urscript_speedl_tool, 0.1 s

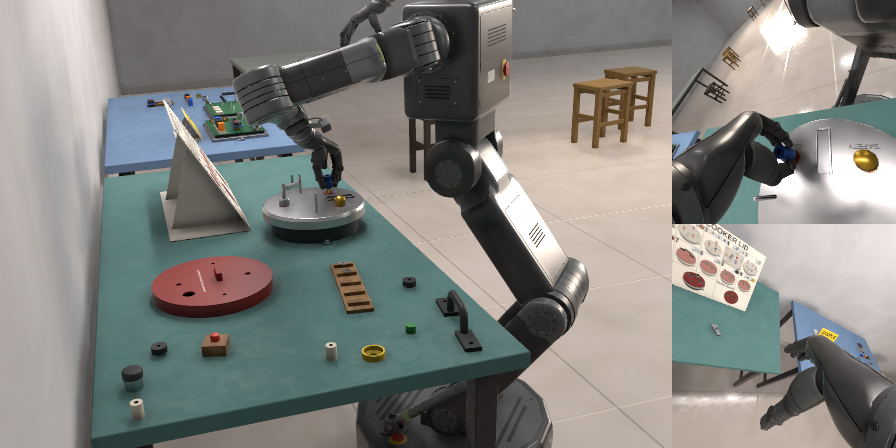R 72 251 2200, 0 100 0, -99 0 13, 96, tips 15 -12 123, 21 106 124, 4 106 125, -13 107 122, -28 104 102. L -45 517 1734, 0 100 0, -68 0 -73, 16, tips 15 -31 124, 24 -62 125, 6 -62 125, -10 -43 56, -22 -42 51. Base. Camera 609, -2 34 94, 100 5 0

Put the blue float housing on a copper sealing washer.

speedl(in_tool([0.000, 0.000, 0.000, 0.00, 0.00, 0.00]), a=5) # right
rq_move(0) # right
set_thumb([0.000, 0.000, 0.000]) # right
set_index([0.000, 0.000, 0.000]) # right
set_middle([0.000, 0.000, 0.000]) # right
set_ring([0.000, 0.000, 0.000]) # right
set_little([0.000, 0.000, 0.000]) # right
speedl(in_tool([-0.004, 0.002, 0.014, 0.00, 0.00, 0.00]), a=5) # left
rq_move(252) # left
set_thumb([0.000, 0.000, 0.000]) # left
set_index([0.000, 0.000, 0.000]) # left
set_middle([0.000, 0.000, 0.000]) # left
set_ring([0.000, 0.000, 0.000]) # left
set_little([0.000, 0.000, 0.000]) # left
set_base([0.000, 0.000, 0.00])
